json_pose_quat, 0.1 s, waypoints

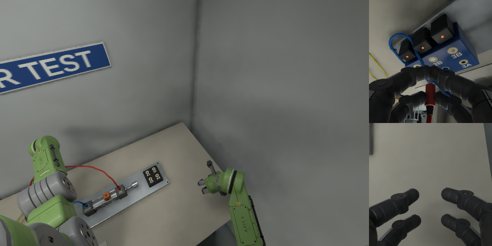R 428 -97 121, 37 21 -91, 50 -87 0, 26, tips 18 -21 146, 18 21 146, -18 21 146, -18 -20 146. L 312 589 129, -60 8 -80, -13 -99 0, 0, tips 18 4 145, 18 -6 145, -18 -11 146, -18 11 146. Base. Camera 112 6 869, 68 2 -73, 3 -100 0
{"right": {"position": [0.428, -0.097, 0.121], "rotation": [0.054, -0.943, -0.251, -0.210], "gripper": 0.026, "thumb": [0.018, -0.021, 0.146], "index": [0.018, 0.021, 0.146], "middle": [-0.018, 0.021, 0.146], "ring": [-0.018, -0.020, 0.146]}, "left": {"position": [0.312, 0.589, 0.129], "rotation": [0.019, -0.946, 0.063, 0.318], "gripper": 0.000, "thumb": [0.018, 0.004, 0.145], "index": [0.018, -0.006, 0.145], "middle": [-0.018, -0.011, 0.146], "ring": [-0.018, 0.011, 0.146]}, "base": [0.000, 0.000, 0.000]}

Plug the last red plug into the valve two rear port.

{"right": {"rotation": [0.054, -0.944, -0.249, -0.211], "thumb": [0.018, -0.021, 0.147], "index": [0.018, 0.021, 0.147], "ring": [-0.018, -0.021, 0.146]}, "left": {"position": [0.311, 0.589, 0.124], "rotation": [0.021, -0.947, 0.062, 0.314], "thumb": [0.018, -0.019, 0.130], "index": [0.018, 0.027, 0.123], "middle": [-0.018, 0.026, 0.123], "ring": [-0.018, -0.025, 0.122]}, "base": [0.000, -0.001, 0.000]}
